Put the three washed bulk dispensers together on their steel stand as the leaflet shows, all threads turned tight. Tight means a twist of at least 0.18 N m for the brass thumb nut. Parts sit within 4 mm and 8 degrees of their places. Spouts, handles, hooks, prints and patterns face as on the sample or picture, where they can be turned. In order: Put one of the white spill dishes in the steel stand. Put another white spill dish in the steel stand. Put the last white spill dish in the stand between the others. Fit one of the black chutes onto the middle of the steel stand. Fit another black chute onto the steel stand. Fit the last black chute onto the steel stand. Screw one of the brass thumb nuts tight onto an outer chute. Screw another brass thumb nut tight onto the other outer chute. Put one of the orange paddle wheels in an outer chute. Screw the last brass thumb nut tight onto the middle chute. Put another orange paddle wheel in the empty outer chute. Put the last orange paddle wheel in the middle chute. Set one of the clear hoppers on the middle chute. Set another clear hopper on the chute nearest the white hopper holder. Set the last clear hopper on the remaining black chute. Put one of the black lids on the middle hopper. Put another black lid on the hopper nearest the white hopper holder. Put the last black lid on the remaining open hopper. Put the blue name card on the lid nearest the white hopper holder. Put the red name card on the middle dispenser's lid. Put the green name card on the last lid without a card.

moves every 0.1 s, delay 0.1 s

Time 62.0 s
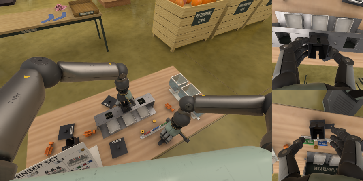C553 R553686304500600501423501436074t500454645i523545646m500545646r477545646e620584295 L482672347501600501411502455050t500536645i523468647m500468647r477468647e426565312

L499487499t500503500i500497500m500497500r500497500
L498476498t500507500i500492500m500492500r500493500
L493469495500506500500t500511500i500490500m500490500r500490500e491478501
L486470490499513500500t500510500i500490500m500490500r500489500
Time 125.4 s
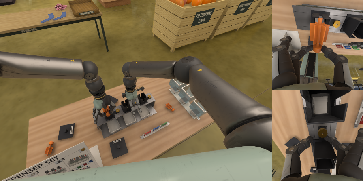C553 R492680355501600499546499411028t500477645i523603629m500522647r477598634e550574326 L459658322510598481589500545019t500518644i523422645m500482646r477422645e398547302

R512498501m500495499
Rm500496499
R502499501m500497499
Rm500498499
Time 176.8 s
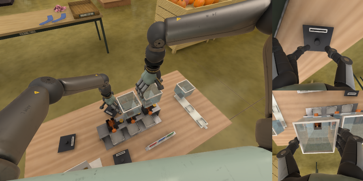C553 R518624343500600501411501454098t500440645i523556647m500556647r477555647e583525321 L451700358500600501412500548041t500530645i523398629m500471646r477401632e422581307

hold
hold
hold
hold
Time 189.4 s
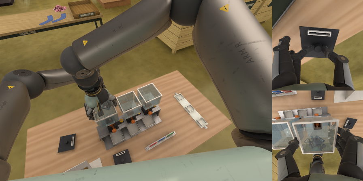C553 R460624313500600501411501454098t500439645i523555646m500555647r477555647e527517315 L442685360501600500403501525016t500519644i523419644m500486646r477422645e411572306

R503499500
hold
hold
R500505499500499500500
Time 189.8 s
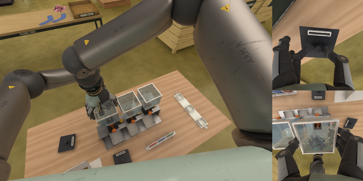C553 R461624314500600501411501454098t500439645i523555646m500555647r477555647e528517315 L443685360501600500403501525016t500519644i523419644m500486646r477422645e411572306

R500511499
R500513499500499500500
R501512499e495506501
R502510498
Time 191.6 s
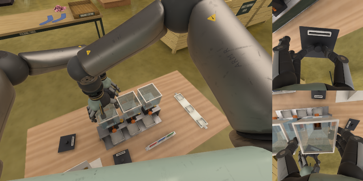C553 R461632314500600501412501453103t500436645i523557646m500557647r477557647e525521316 L453653361501600501400501507016t500519644i523419644m500485646r477422645e409553308

R501488498t500494500r500509500 L528443492500482501500t500486494i500501500m500519492e519455501
R501481497t500497500m500505500 L530445487499482500500e520454498
R505479492i500501500m500502500 L532449480499482500500e519457495
R510479486t500501500 L535455473500483500500i500502501m500520492e517462493
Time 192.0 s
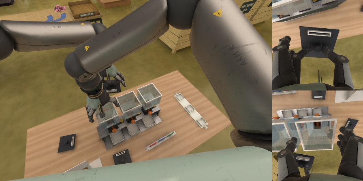C553 R461627313500600501412501453119t500430645i523568646m500567647r477567647e526518315 L465629358500600501402500481016t500519644i523421645m500485646r477422645e416532307

R519485476 L537465465500486500500e515470493
R527492466 L538474458499488500500e514475494
R534500461 L536489455499491500500e514483496
R538506459500500500500 L532501456500494500500e512494500
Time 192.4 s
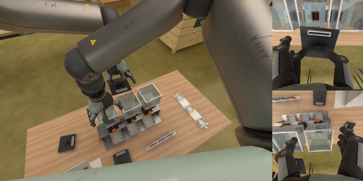C553 R468621304500600501412501453119t500431645i523568646m500568647r477568647e533513316 L480613343500600501408500460016t500518644i523422645m500485646r477422645e422517304

R539515460 L523510465500496500500e509504504
R536521464 L514513477e506508505
R531527468 L506510489499500499500
R525529472
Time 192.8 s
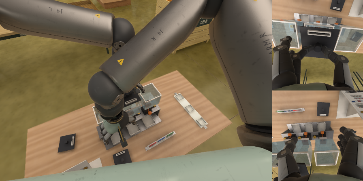C553 R484627288500600502412500453119t500431645i523568646m500568647r477568647e537515319 L490616329499600501411500454016t500518644i523422645m500485646r477422645e425517305

R519525478
R513517485 L500499498
R507509491e495505500
hold
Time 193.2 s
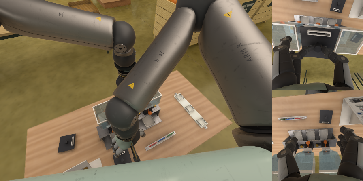C553 R493638278500600501412500453119t500431645i523568646m500568647r477568647e534523321 L491617328500600500411500454016t500518644i523422645m500485646r477422645e426517305

hold
hold
hold
hold
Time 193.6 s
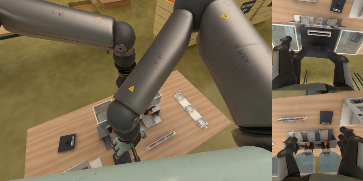C553 R493638277500600501412500453119t500431645i523568646m500568647r477568647e533523320 L491617328500600500411500454016t500518644i523422645m500485646r477422645e426517305

R500500499 L500499499
R499500499
L499500499t500487495m500521490
hold
L500499499
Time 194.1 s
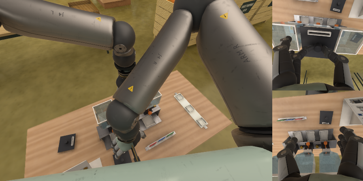C553 R493639278500600501412500453119t500431645i523568646m500568647r477568647e533523320 L491617328500600500411500454016t500518644i523422645m500485646r477422645e425517305

hold
L501502499501500499500
L500508500501500497500
L499512500501500496500
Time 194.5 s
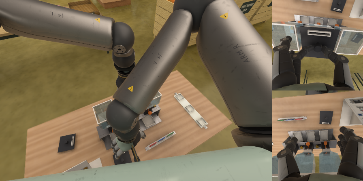C553 R493639278500600501412500453119t500431645i523568646m500568647r477568647e533523320 L491618328502600501411502454016t500518644i523422645m500485646r477422645e425518306

L499513500
L500512499
L501509499
L501505498
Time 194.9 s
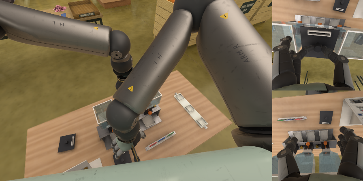C553 R493639277500600501412500453119t500431645i523568646m500568647r477568647e533523320 L491624328505600501411505454016t500518644i523422645m500485646r477422645e423522307

hold
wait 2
Ri500502500r500502499
Rt500498500i500509498m500502500r500510497
Rt500496500i500523491m500504500r500519493
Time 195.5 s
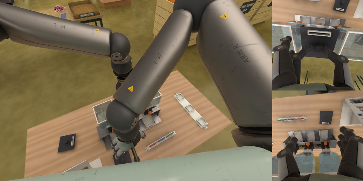C553 R493639277500600501412500453119t500431645i523568646m500568647r477568647e533523320 L491625328505600501411505454016t500518644i523422645m500485646r477422645e423523307

Rt500494500i500524489m500506500r500528487
Ri500524487
Ri500516489r500515491
Rr500509493
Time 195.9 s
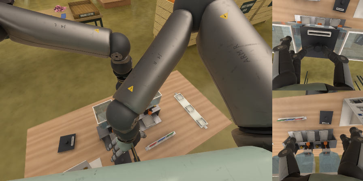C553 R493639277500600501412500453126t500425645i523593637m500574646r477593636e533523320 L491625328505600501411505454016t500518644i523422645m500485646r477422645e422523307

hold
hold
Rt500504500m500496500 L501500499t500494498m500511496
Rt500508500i500504496m500493500 Lt500501500m500501500
Rt500511500m500490500 Lm500499500
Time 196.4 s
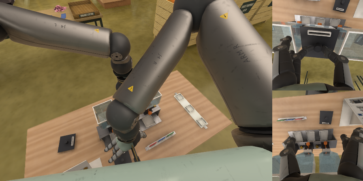C553 R493639277500600501412500453126t500425645i523598633m500573647r477600631e533523320 L491625328505600501411505454016t500518644i523422645m500485646r477422645e423523307

Rt500511500m500490500 L500499499
Rt500510500m500489500 L500498499t500501500m500499500
Rt500508500m500489500
Rt500506500m500489500 L501497499t500505500i500498499m500495500r500498499
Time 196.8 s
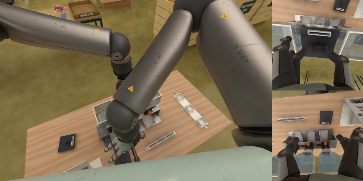C553 R493639278500600501412500453106t500437645i523598633m500561647r477600631e533523320 L491625328505600501411505454020t500520644i523422645m500483647r477422645e422523307

R500502498t500506500m500489500 L501495499t500510500i500487493m500490499r500487493
R497515497t500506500m500489500 L500488499t500511501i500484491m500489500r500484491
R492530496500501500500t500507500m500489500 L498481498t500508501i500484491r500485491
R487543493500502500500t500508500m500489500 L488478499t500503500i500487491r500488491e487485491
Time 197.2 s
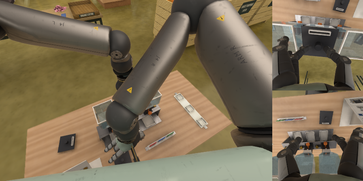C553 R492641277500600501412500453087t500444645i523598633m500548647r477600631e531525321 L491623329505600501411505454034t500527644i523413641m500475646r477413641e422522307

R484551490501503500500t500509500m500488500e479559504 L475481499500498500500t500501500i500490492r500490492e478487488
R482555488501504500500t500509500m500488500e491581505 L459488496500495500500i500493494e464493485
R481555487500504501500t500509500m500495500e502590500 L448497493500492500500r500495496e454500481
R483555487500504501500t500509500m500495500e502579492 L443505492500490500500e451505478
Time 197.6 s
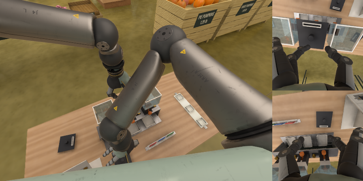C553 R486663274500600501410501457065t500452645i523598633m500535647r477600631e522551322 L480615328505600502413505451041t500530645i523400632m500471647r477400631e412517301

R486555489501504500500t500508500m500496500e503569486 L442511490499488501500i500499499e453510477
R489553491501503501500t500509500e508562484 L443515488499487501500i500499499e455514476
R493549493500502501500t500510500e515557483 L444520487500486501500e457517474
R498539497t500504499i500504496m500493498e517544485 L446523486500484501500e460519473
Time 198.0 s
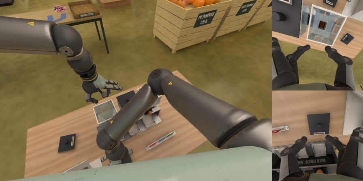C553 R479687269500600501407500462051t500461646i523598633m500530647r477600631e524583316 L455619324504600502423505437041t500530645i523398630m500471647r477397629e391520290

R501528498500501501500m500500499e511527489 L447525485499482501500e463520471
R501513499t500502500m500501500e504511496 L449527485499481501500e467522471
Rt500504500i500505496r500503497 L451530484500480501500e471522470
R500499499 L452532483500480501500e473525469
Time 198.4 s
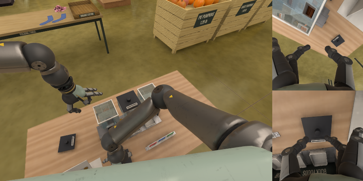C553 R478700268500600501407500463044t500466645i523598633m500527646r477600631e528596312 L431631319503600502442504419041t500530645i523397629m500471647r477397629e374529277

Ri500503498 L454534482499479501500e473533467
Rt500501500i500503497r500504497 L456536481499479501500e478534468
L457537480500480501500e481533465
Rr500503497 L460539480500481501500e485532467
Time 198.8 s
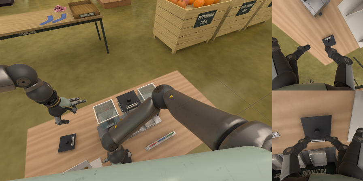C553 R478700269499600501407500463042t500469645i523601631m500529647r477600631e529596312 L410646311502600502470502404041t500530645i523397629m500471647r477397629e363543262

Rr500501499 L462542480500482501500e489527472
L465545480500484501500e494521477
L469546481500485500500e497519484
L473549482500487500500e499520490
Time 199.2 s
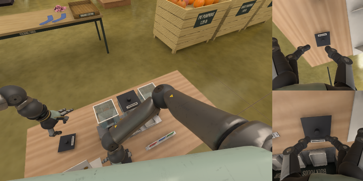C553 R478700269499600501407500463042t500469645i523603629m500529647r477603628e529596312 L393665303501600501497501400041t500530645i523397629m500471647r477397629e358554249

L477551484500489501500
L483551487500490501500
L490546491501492500500
L495536494501494500500
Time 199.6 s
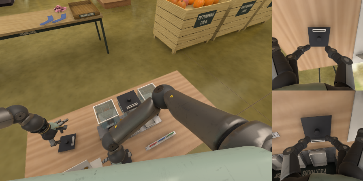C553 R479700269499600501407500463042t500469645i523603629m500529647r477603629e529596312 L382688296500600500516500401041t500530645i523397629m500471647r477397629e359563249

L498525496501496500500
L500513498
hold
L502498499
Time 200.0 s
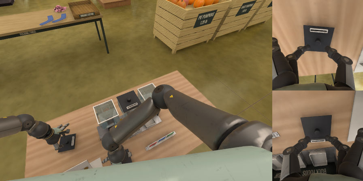C553 R479700269499600501407500463042t500469645i523603629m500529647r477603629e529596312 L380701294501600501522501403041t500530645i523397629m500471647r477397629e360569252

hold
R501500500t500502500m500498500
R501506499t500505500m500495500
R502512499e503513493
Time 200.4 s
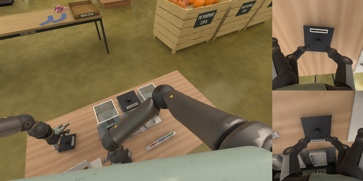C553 R478700269499600501407500463042t500469645i523603629m500529647r477603629e529596312 L381701295501600501522501402041t500530645i523397629m500471647r477397629e360569252

R501515499t500505500m500495500e507518491
R501516499501500500500t500505500m500495500e505515491
R502514499t500505500m500495500
R502511500t500505500m500495500
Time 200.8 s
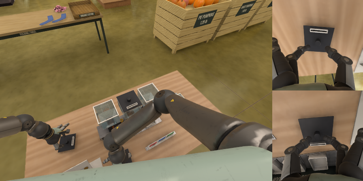C553 R478707268500600501407500463031t500475645i523603629m500523647r477603629e531602309 L381700295501600501522501402041t500530645i523397629m500471647r477397629e360569251

R501506500t500505500m500495500
Rt500505500m500495500
Rt500505500m500495500
Rt500503500m500498500
